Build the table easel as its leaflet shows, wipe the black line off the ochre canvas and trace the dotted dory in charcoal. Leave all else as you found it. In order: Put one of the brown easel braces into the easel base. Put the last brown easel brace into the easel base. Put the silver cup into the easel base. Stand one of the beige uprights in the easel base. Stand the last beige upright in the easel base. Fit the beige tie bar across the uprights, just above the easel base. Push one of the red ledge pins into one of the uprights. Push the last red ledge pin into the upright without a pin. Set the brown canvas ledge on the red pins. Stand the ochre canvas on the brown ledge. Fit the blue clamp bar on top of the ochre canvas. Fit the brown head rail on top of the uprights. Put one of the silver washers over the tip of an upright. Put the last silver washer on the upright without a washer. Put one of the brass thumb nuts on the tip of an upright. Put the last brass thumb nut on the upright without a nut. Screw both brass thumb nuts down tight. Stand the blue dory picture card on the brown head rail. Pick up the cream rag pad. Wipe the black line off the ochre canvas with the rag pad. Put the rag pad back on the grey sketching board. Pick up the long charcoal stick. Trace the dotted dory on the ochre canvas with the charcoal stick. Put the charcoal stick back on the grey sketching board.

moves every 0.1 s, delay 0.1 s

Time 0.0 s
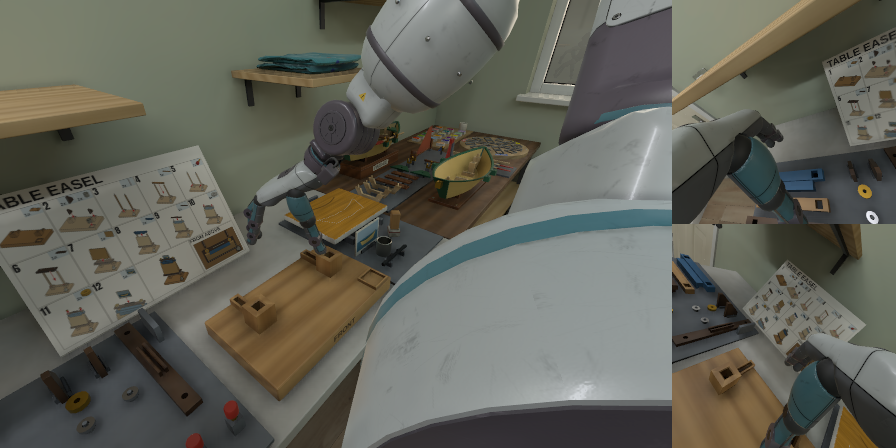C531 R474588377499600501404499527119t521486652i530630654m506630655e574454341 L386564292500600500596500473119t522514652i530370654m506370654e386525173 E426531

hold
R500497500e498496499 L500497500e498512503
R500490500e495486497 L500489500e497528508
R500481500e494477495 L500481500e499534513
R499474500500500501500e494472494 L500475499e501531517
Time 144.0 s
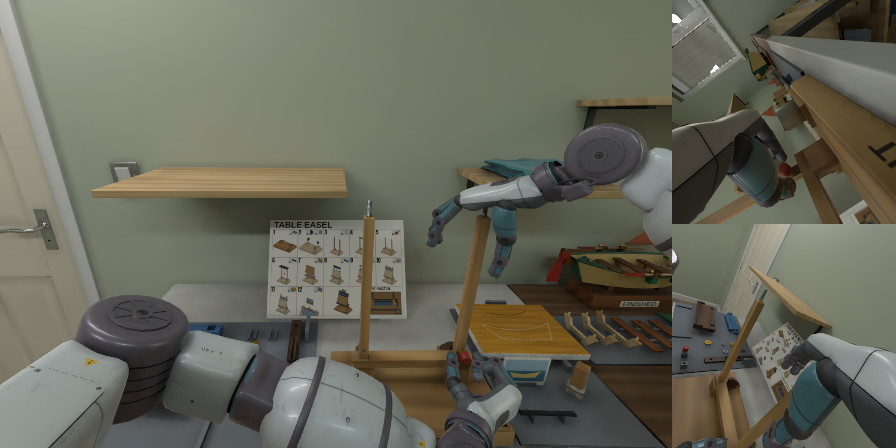C520 R561563384485598514430479568100t521498653i534618655m510618655e652561278 L565617372496501600400500496016t521467653i523416655m509446592e436573326 E500520

R499486500501500500500 L494501474495500498500e494502499
R500475500 L487501478490499497500e486500498
R499464500 L480501484485499496500e477498497
R499454500 L476502492482498495500e471496496
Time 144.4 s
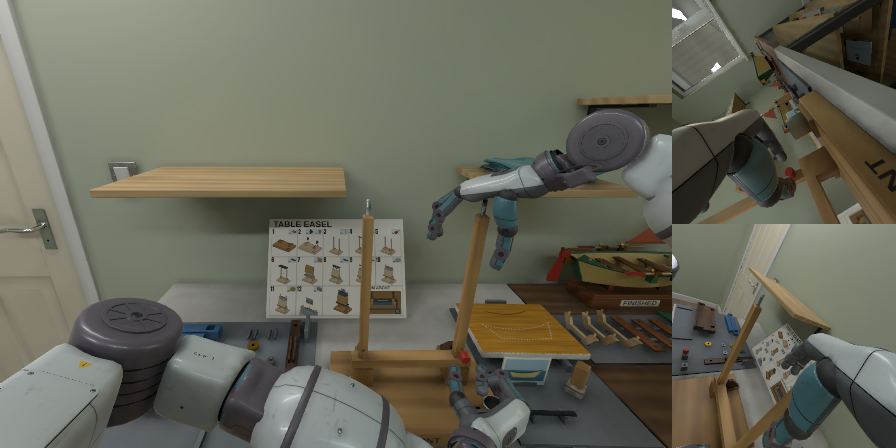C520 R561556383485598514430479568100t521498653i534618655m510618655e650557280 L562618362495511599400502495016t521467653i523416655m509446593e430573325 E500520

R499450500 L474502497481498495500e467495495
R499449501 L474503497481498495500e467492495
R493450500500501501500 L473502496480499496500
R486452500500502503500 L470500496480499496500
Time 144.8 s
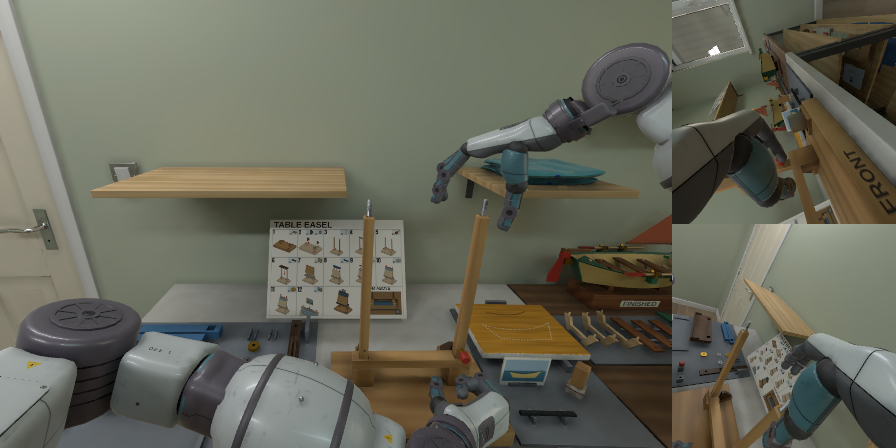C520 R560536383485598514430479568100t521498653i534618655m510618655e646549286 L551620359495538593401508491016t521467653i523416655m509446593e417570323 E500520

R476455500500502505500e484480517 L466498497480498497500e460480491
R469459500500503506500e483481517 L462498496480498498500e460477489
R465460500500503507500e482482518 L458495495481499499500e458471486
R465461500501503507500e480483517 L454494494480499500500e455467483
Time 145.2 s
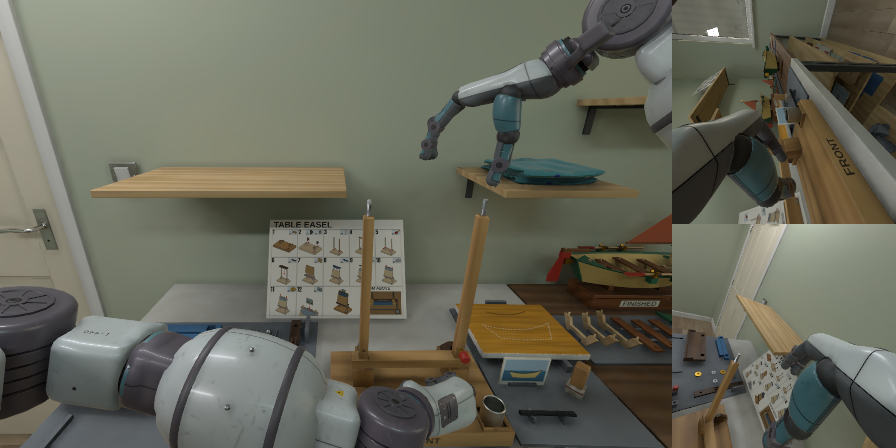C520 R550517383478596515435474571100t521498653i534618655m510618655e639541294 L537621356495562578401509487016t522467653i523416655m509446593e400561318 E500520

R464461500501503507500e480482517 L450492494480499501500e453463479
R464464502502504505500 L447491494480498502500e454460476
R466471506507505501500 L445492495480498502500e456457473
R468482510511505496500 L444493497479498501500
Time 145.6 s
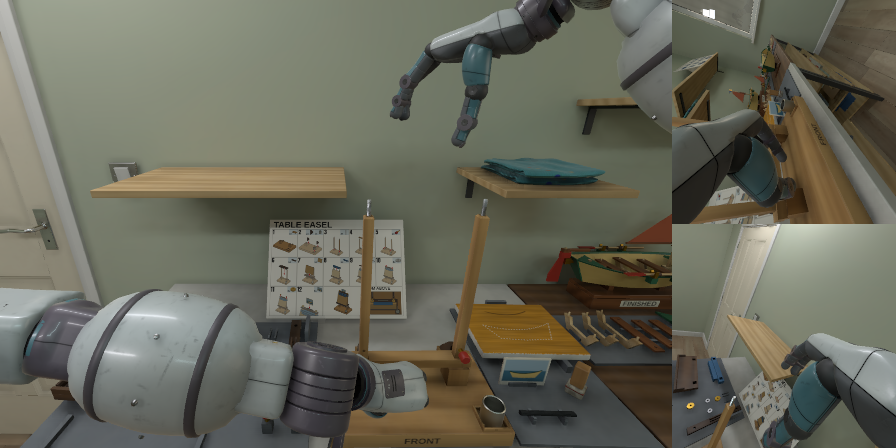C520 R535502384471594518440468574100t521498653i534618655m510618655e630533301 L516618352493580559401503484016t522467653i523416655m509446593e381546308 E500520

R470504509508502494500 L444496501479498500500
R471523505504499494500 L444498504479498499500
R473539502499496494500 L445502508480497498500
R475545499496495495500e493513508 L447504511480496497500e483491483
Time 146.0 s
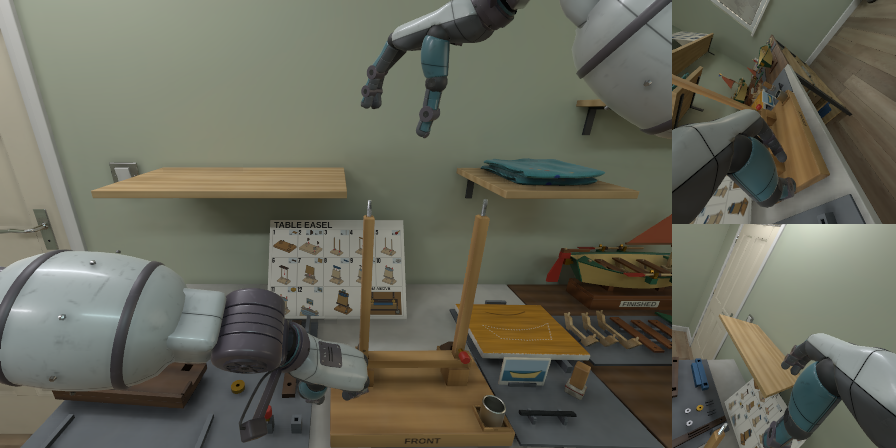C520 R523505387479594527439466571100t521498653i534618655m510618655e625534305 L494617351493594534402500481016t522467653i523416655m509446593e365535295 E500520

R476546497494495496500e492514508 L448507513481496496500
R477544496494495497500e493515507 L449509514482496495500
R481536496495496497500 L456510512485496496500
R486526497496497498500 L468508511488497497500
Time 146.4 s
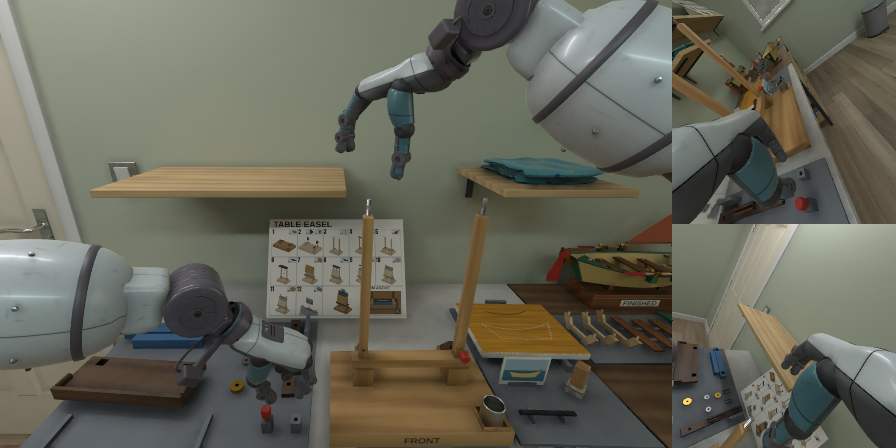C520 R513523385483597519432475569100t521498653i534618655m510618655e622539308 L473620355499600509403501476016t521467653i523416655m509446593e356538286 E500520

R494514498 L483506506493498499500
R499505500499499500500
hold
hold
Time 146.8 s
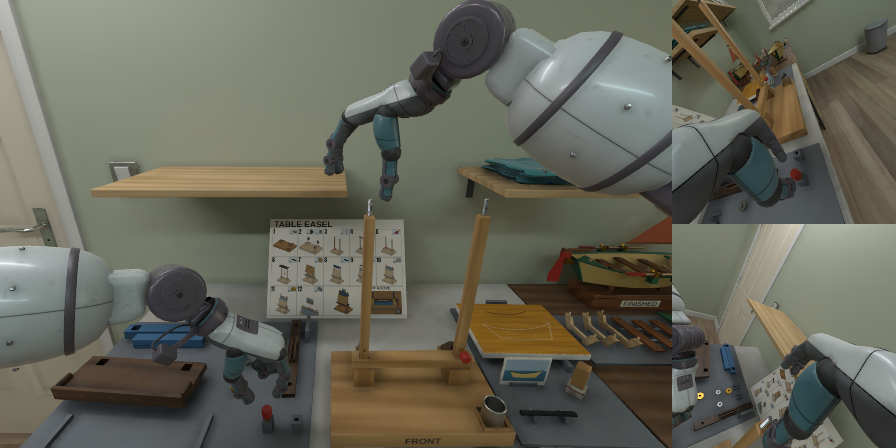C520 R510528385484597516430478568100t521498653i534618655m510618655e621540309 L467622356501600500404501473016t521467653i523416655m509446593e355541284 E500520

hold
hold
hold
hold
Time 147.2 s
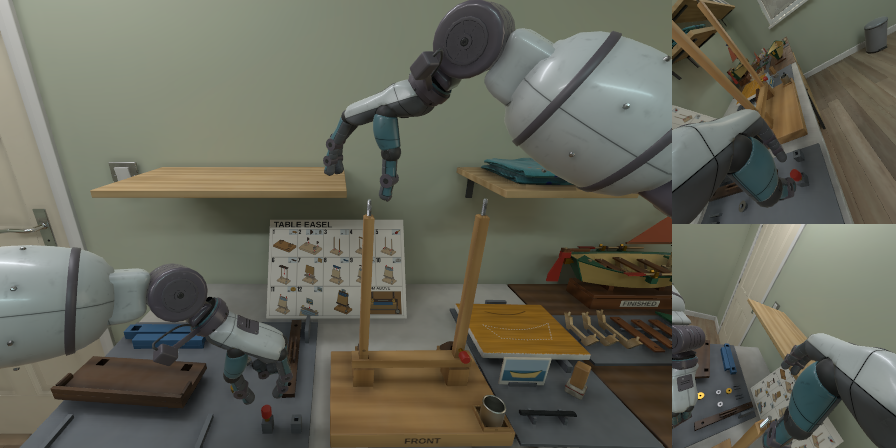C520 R510528385484597516430478568100t521498653i534618655m510618655e621540309 L467622356500600500404500473016t521467653i523416655m509446593e355540285 E500520

hold
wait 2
L499500499
hold
hold
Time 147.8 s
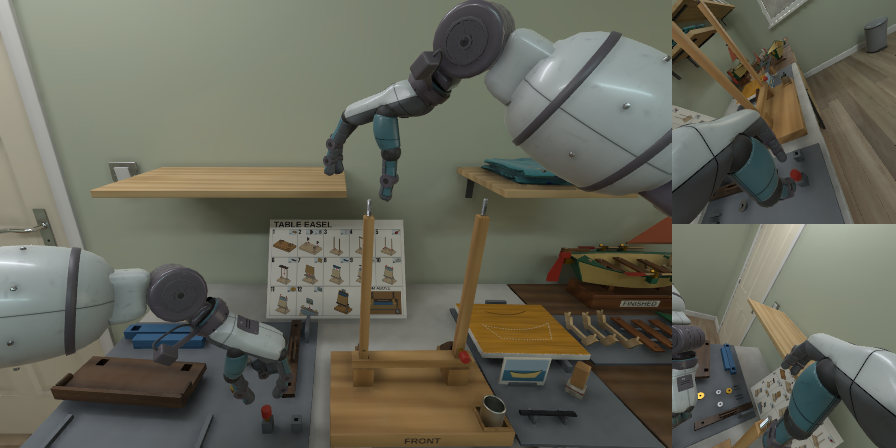C520 R510528385484597516430478568100t521498653i534618655m510618655e621540309 L467622356500600500404500473016t521467653i523416655m509446593e355540284 E500520

hold
L500507500499500500500
L500515500
L500519500
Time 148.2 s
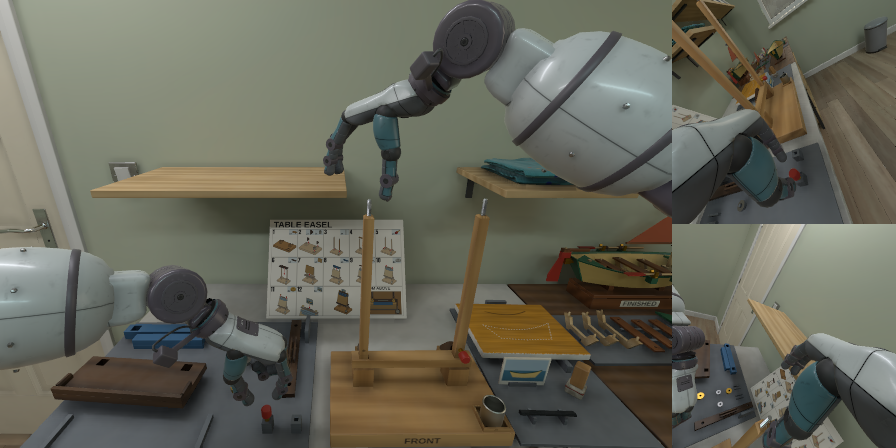C520 R510528385484597516430478568100t521498653i534618655m510618655e621540309 L467625356500600499404500473016t521467653i523416655m509446593e355542285 E500520

L500517500
L500515500e501504502
R500500499 L500514499e503503503
L500509500
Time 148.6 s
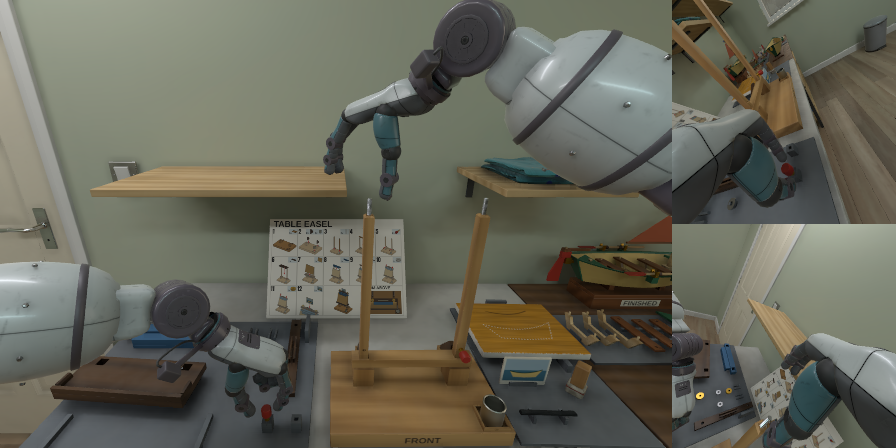C520 R510528385484598515430478568100t521498653i534618655m510618655e621541309 L467631356500600499404500473016t522467653i523416655m509446593e356544286 E500520

L500502501500500499500
L500502499
hold
Lt500497500i500504500
